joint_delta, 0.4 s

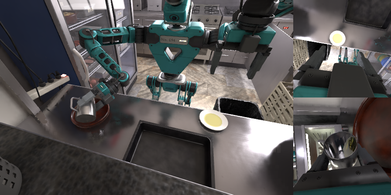R joints 102 42 -122 111 19 -92 17, 573 -294 965, 79 -53 -29, -34 2 -94, 75. L joints 142 32 -125 76 -49 99 -147, 472 228 1168, 0 0 -100, 0 -100 0, 94. Torso joints 147. Camera 894 96 1397, -70 -24 -67, -29 96 -3

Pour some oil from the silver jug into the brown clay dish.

R491507500508470495531481 L500501500501500500500500
